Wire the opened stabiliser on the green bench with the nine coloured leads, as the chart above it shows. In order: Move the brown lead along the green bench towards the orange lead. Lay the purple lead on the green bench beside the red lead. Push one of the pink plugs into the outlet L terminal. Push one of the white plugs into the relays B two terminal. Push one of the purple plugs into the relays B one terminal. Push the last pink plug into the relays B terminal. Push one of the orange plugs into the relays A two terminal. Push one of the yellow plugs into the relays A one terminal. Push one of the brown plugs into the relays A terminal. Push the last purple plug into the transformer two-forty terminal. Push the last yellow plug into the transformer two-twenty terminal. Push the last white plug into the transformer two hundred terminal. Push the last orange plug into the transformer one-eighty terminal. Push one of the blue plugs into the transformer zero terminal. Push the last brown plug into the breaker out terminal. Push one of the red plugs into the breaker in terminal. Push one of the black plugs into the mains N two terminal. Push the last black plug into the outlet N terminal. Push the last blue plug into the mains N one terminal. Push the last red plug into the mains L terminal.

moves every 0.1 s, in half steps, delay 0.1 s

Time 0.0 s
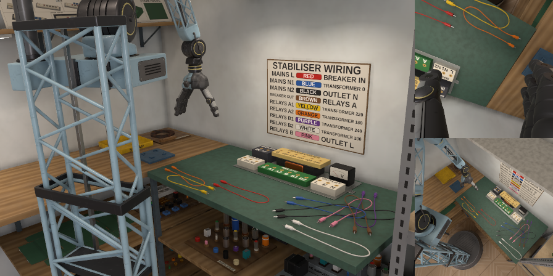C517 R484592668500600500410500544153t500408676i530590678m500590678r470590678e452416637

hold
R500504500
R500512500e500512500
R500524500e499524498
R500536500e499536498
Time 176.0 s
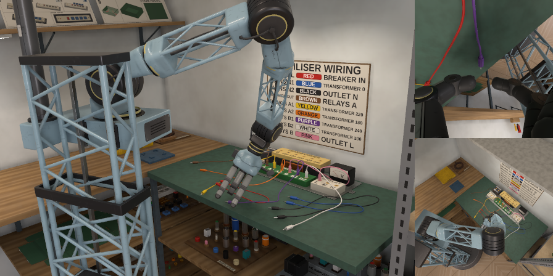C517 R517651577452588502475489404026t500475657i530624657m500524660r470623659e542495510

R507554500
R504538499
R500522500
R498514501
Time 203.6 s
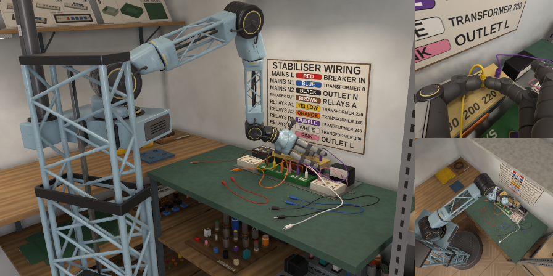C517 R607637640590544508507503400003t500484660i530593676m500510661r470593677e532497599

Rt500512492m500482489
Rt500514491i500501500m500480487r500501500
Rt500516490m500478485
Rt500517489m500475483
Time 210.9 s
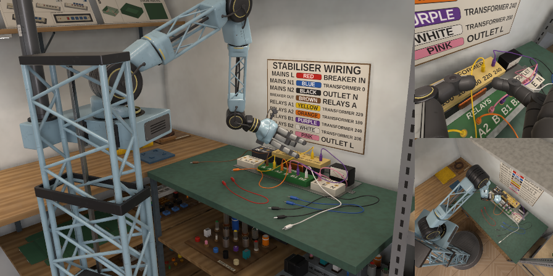C517 R586625636589546508511496401026t500474658i530625656m500523660r470625656e523481601

R467510372490478546500
R470510379486480551500
R473512382483482551500
R474514381482482552500
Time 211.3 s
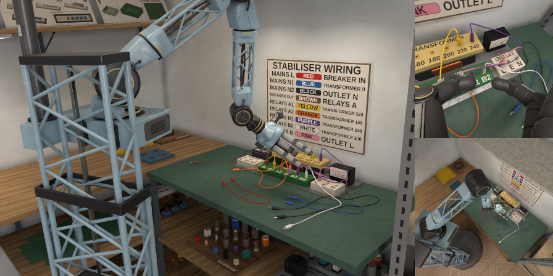C517 R579627611571569517528495404026t500474658i530625656m500523660r470625656e525466578

R474516381479482551500
R476518380476484551500
R476520380475484552500
R476522377472486552500
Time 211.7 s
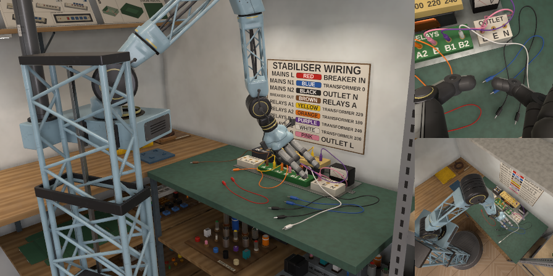C517 R573631586542590512542493409026t500474658i530625656m500523660r470625656e522457562

R477526374470490553500
R477528379466494554500
R478530383463498554500
R480532392463502554500
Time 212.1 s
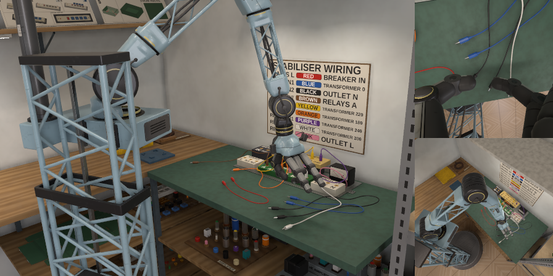C517 R568637560506600495551492415026t500474658i530625656m500523660r470625656e523460567

R482534398465506550500e548598559
R486536403467506543500e551602537
R485540415474504532500e546594520
R486542435486500518500
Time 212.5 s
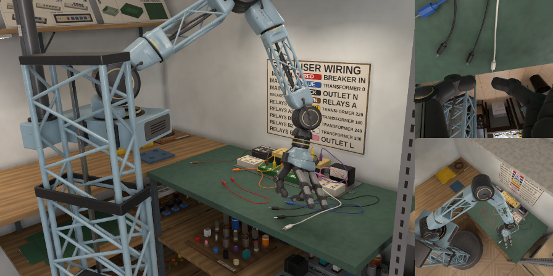C517 R563644538473592473552490415026t500474658i530625656m500523660r470625656e532477578

R490534457493500508500
R496518478
hold
hold
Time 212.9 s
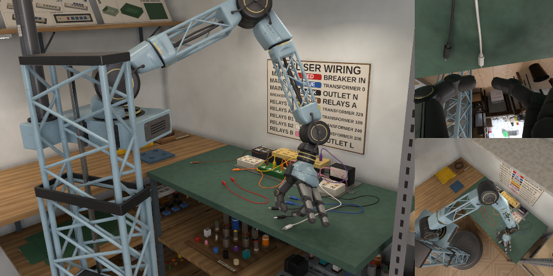C517 R561650529465588467552489415026t500474658i530625656m500523660r470625656e537488577

hold
hold
hold
R500502500
hold
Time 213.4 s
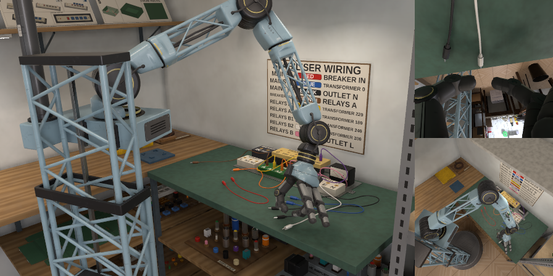C517 R561650529465588467552489416026t500474658i530625656m500523660r470625656e537488578

hold
hold
R500514503500488500500
R502528506500474500500
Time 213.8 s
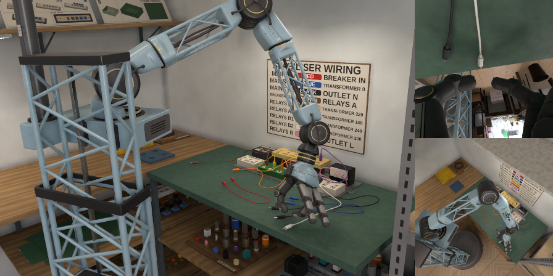C517 R561651529466588467553489416026t500474658i530625656m500523660r470625656e537488578

R502536509500468500500
R503532508500470500500
R501530504500482500500
R500528500
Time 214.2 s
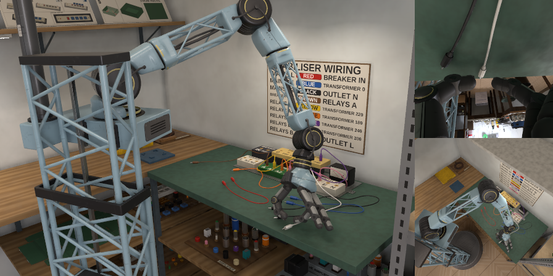C517 R562658530473588460569489429026t500474658i530625656m500523660r470625656e537493583

R500522500
R500516500
hold
hold
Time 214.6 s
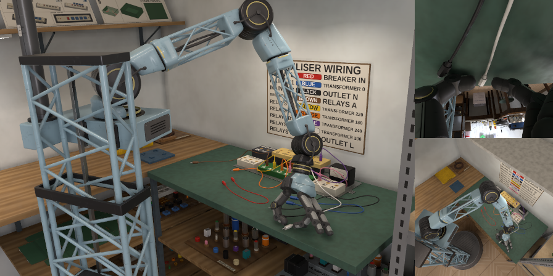C517 R562662530473587460570489429026t500475658i530625656m500523660r470625656e539497584

hold
Rt500501500m500498500
Rt500504500m500495500
hold
Rt500504500m500495500
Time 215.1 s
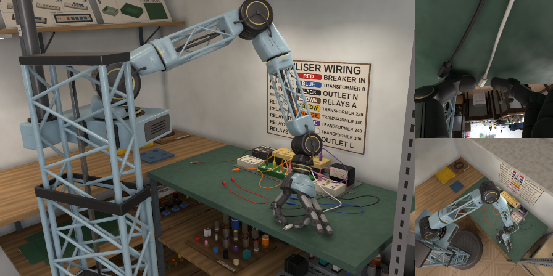C517 R562662530473588460570489429021t500476658i530625656m500520660r470625656e539497584

Rt500504500m500495500
Rm500495500
Rt500504500m500495500
Rt500504500m500495500
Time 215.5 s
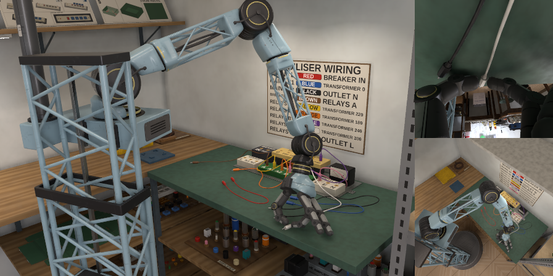C517 R562662530473588460570489429010t500481658i530625656m500514660r470625656e539497584

Rt500504500m500495500
Rt500504500m500495500
Rt500501498i500499501m500497498r500499501
Rt500502498i500496504m500495497r500496504
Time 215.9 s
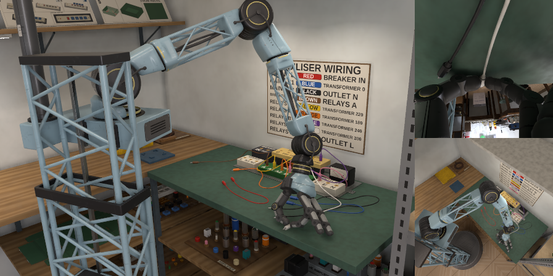C517 R562662530473588460570489429005t500483659i530625656m500511661r470625656e539497584

R500500500500498500500t500504498i500495504m500494497r500494505
R500494500m500494497r500494505
R498484501t500505498i500495504m500493497r500495504
R498470501i500492506m500492495r500493505
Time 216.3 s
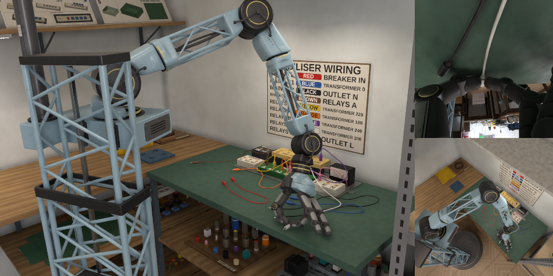C517 R562661530474588460570489430004t500483658i530620661m500511660r470619662e539496584

R500458500t500506497m500491495r500492506
R499450498i500492506m500490495r500492506
R499450498t500507496i500492505m500489494r500492505
R500466500i500492505r500494504
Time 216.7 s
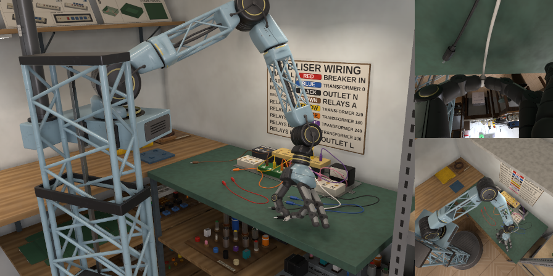C517 R562652530474588460570489430004t500483658i530611667m500511661r470611668e536490584

Ri500493504m500488493r500495503
Rt500508495i500492504m500487492r500494503
Ri500493504
Ri500493503r500494503
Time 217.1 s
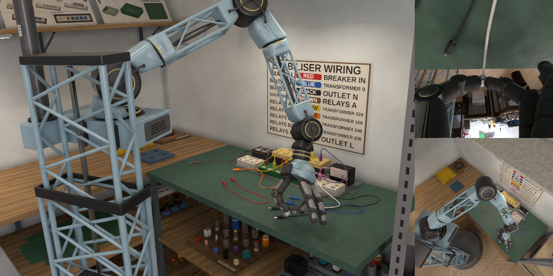C517 R562650530474588460570489430004t500483658i530602673m500511661r470603673e534486584

R500490507502502499500i500494503r500494503
R505464524505502494500
R511440544512504486500
R518434569522508476500
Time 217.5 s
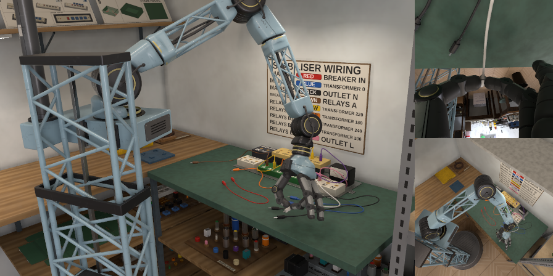C517 R563645533476589462569489429004t500483658i530595676m500511661r470597676e532483584

R521440587530514467500t500509495m500486491r500498501
R525446602534518462500t500510494m500484490
R528450612534518459500t500512493m500481488
R530454618533518457500m500480487
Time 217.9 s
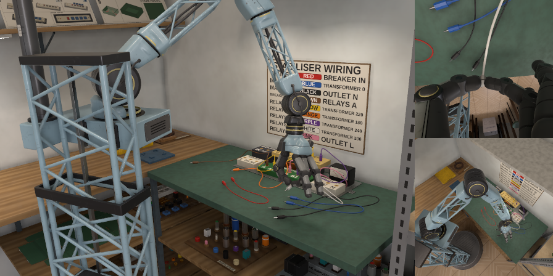C517 R568633553496598483559489420004t500483658i530595676m500510661r470595676e522463577

R531460620531518458500t500514492i500501499m500479486r500501499
R534466623528518458500i500503499r500503499
R533470626526518458500t500515491i500503498m500478486r500503498
R533476628523518457500m500478485
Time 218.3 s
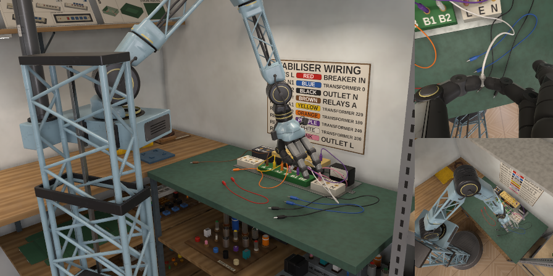C517 R575625578524597502545490411004t500483659i530597675m500510660r470597676e514452572

R535480627521518456500t500515490m500477484
R535486627517516454500
R536490629516518452500t500516489i500499501m500476483r500499501
R538496632517518449500e506556599
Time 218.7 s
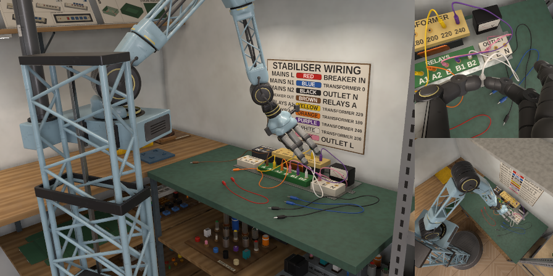C517 R583620605553584510531491405004t500483659i530598674m500510661r470598675e512452578

R539504629515518448500t500517488i500498501m500475482r500498501e505576615
R539516624511520446500e505598628
R540526618508520448500
R539538606505516461500
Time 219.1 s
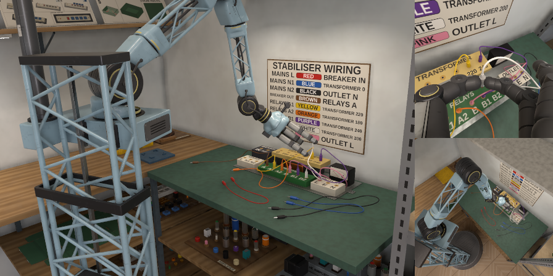C517 R591621631580560508515493401004t500484659i530596676m500510660r470596676e512466600

R538550589504510472500i500499501r500499501
R534556557
R523554530
R513534510
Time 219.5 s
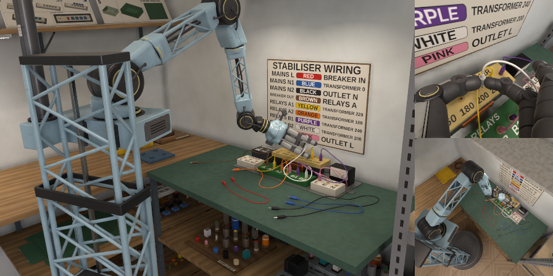C517 R599630646589546503507494400004t500483659i530595676m500510660r470595676e513486618

hold
Rt500515491i500498500m500478486r500498500
Rt500511493i500496502m500483490r500497501
Rt500509495i500497501m500486493
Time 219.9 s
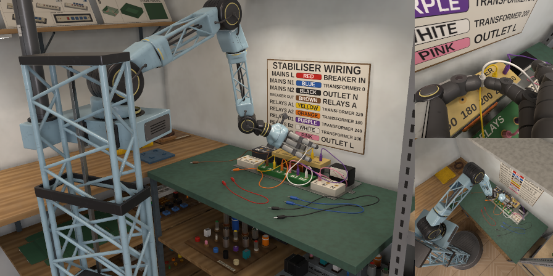C517 R600633647589546504507494400003t500483659i530593677m500510661r470593677e514491619

R500502500503500498500i500500501r500501500
R501506494512500493500t500510494i500502499
R501512492515500493500
R501518494510500497500t500511494m500485491r500501499
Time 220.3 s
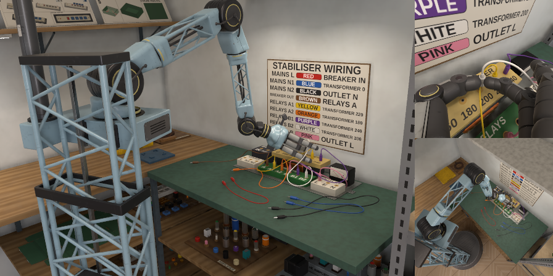C517 R600634647590543506507499400003t500483660i530593677m500510661r470593677e515492619

R500514500t500510494m500486492
R498508501
hold
hold
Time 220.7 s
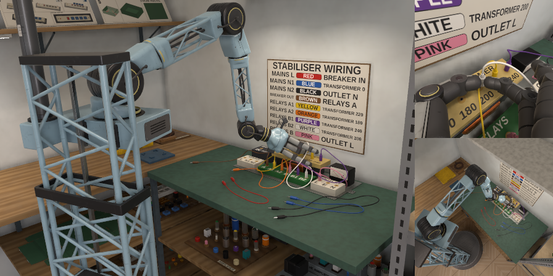C517 R600636646590542507507502400003t500483660i530594677m500510661r470594676e517495618

hold
R499500508
R501498517
R499498528
R497500532
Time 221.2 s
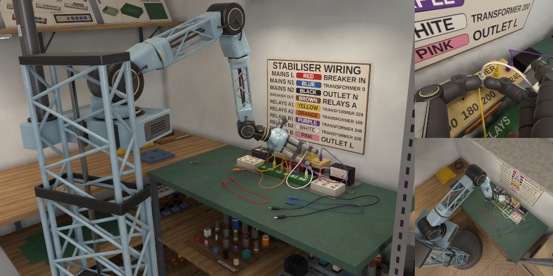C517 R600636648590542507507502400003t500483660i530594677m500510661r470594676e517496619

hold
R500498503
R501490482
R501484472
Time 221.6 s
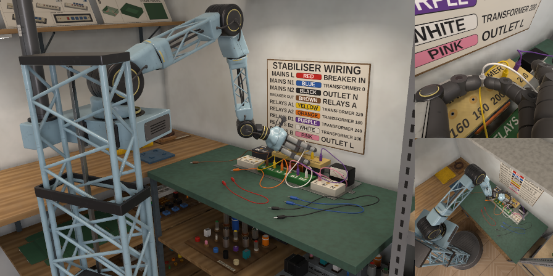C517 R599636652590542507507502400003t500483660i530594677m500510661r470594676e516496620

R500488477
R501494492
hold
hold
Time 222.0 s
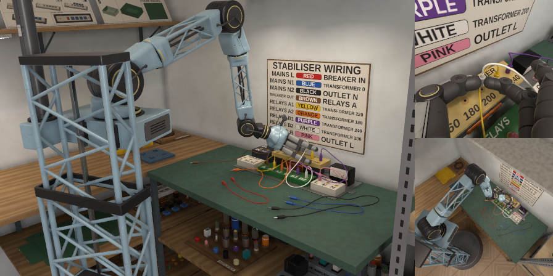C517 R600634648590542507507502400003t500483660i530594677m500510661r470594676e516494618

hold
hold
hold
hold
